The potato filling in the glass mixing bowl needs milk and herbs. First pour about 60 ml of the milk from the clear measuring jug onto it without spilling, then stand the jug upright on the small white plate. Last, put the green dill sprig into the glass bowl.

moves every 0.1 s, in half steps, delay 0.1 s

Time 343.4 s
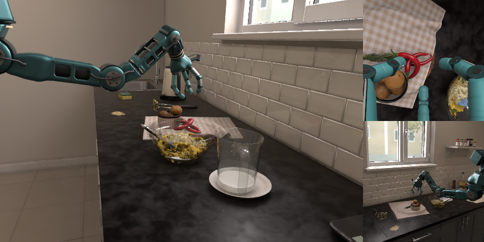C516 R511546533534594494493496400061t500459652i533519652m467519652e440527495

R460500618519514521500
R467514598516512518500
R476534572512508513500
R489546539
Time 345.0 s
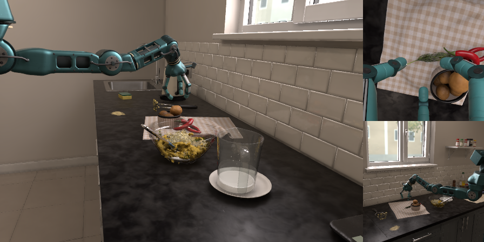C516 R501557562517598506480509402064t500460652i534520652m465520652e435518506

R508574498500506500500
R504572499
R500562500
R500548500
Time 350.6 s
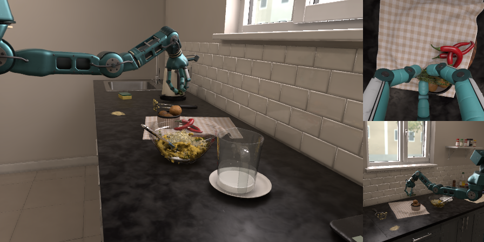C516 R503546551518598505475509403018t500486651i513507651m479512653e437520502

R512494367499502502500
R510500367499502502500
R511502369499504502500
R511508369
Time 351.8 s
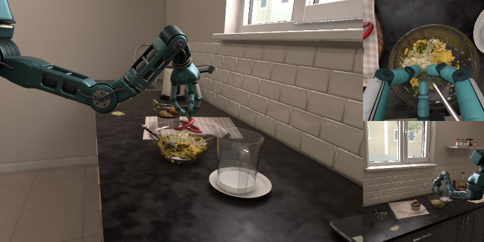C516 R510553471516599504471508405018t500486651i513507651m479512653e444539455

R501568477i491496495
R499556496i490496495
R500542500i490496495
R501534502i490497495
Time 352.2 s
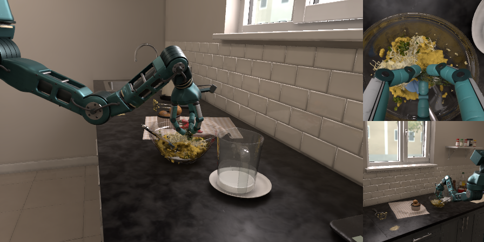C516 R510566464515599504470508405018t500486651i513507651m479512653e441547451

R500530500i490497495
R500518500i490497495
Ri490497495m517490492
hold
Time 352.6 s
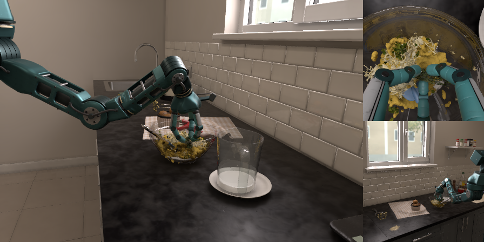C516 R510572464515599503470508405018t500486651i513507651m479512653e439550451

hold
hold
hold
hold
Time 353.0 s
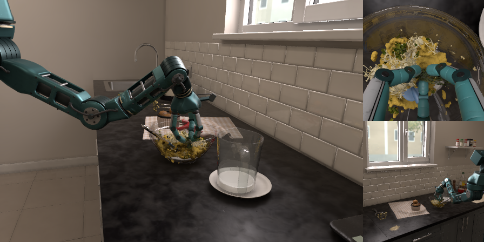C516 R510572464515599503470508405018t500486651i513507651m480512653e439550451

hold
hold
Rm516491493
Rt500503498i494497496m513493494
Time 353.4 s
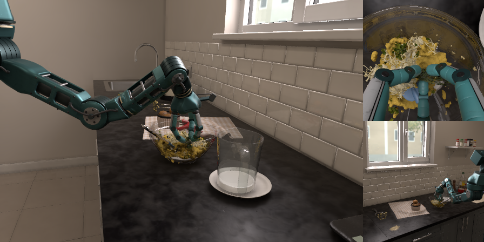C516 R510572464515599503470508405018t500486651i513507651m480512653e439550451

Rt500492500i504502499m503498497
Rt500483501i514508501m494503499
Rt500481502i516509502m491505500
Rt500485502i514508502m490506501
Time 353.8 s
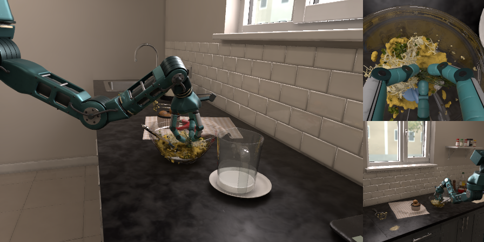C516 R510572464515599503470508405025t500479651i517510651m480511652e439550451

Rt500494501i507504501m495503501
Rt500499500i502501500m498501500
hold
hold
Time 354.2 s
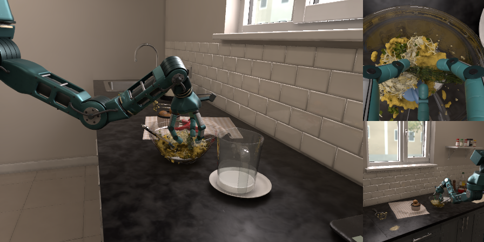C516 R510572464515599503470508405051t500466653i529517653m471517653e439550451

hold
R498484501501500496500
R498460501500500492500
R498432501500500487500
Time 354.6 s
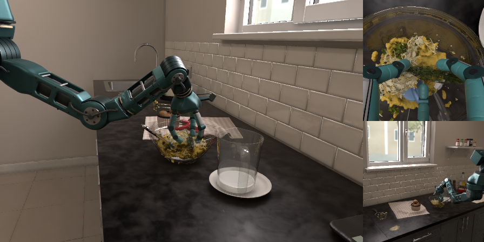C516 R510571464517599504470508405051t500466653i529517653m471517653e439550451

R498412501501500483500
R498406499501500481500
R498406501501500483500
R498422501500500485500
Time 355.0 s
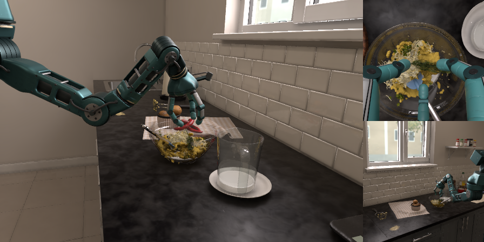C516 R510554464528596504471512405051t500466653i529517653m471517653e441546450

R500440500501500489500
R500466500500500494500
R500486500
hold
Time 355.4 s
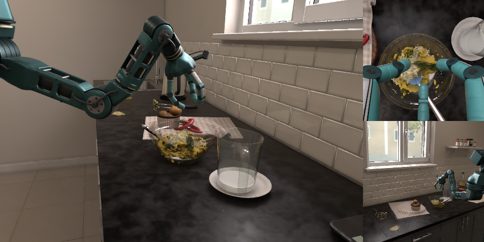C516 R510541464536593504473515405051t500466653i529517653m471517653e443541450

hold
hold
hold
hold
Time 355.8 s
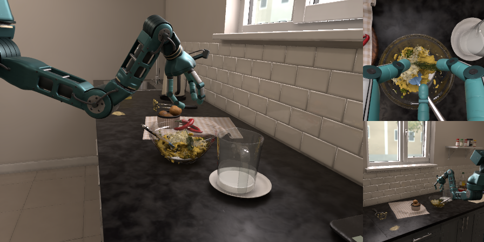C516 R510541464536593504473514405051t500466653i529517653m471517653e443541450

hold
hold
hold
hold
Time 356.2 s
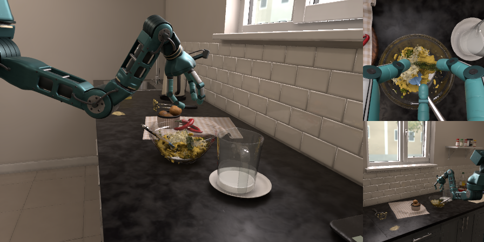C516 R510541464536593504473514405051t500466653i529517653m471517653e443541450

R500500500
hold
hold
hold
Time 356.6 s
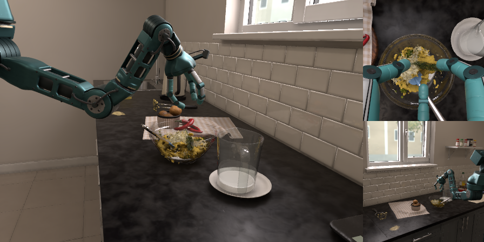C516 R510541464536593504473514405051t500466653i529517653m471517653e443541450

hold
hold
hold
hold
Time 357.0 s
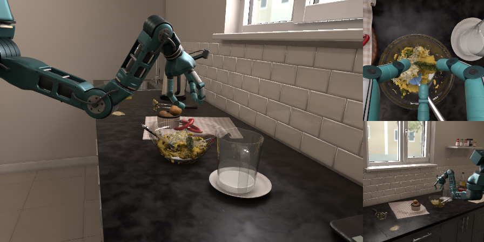C516 R510541464536593504473514405051t500466653i529517653m471517653e443541450

hold
hold
hold
hold
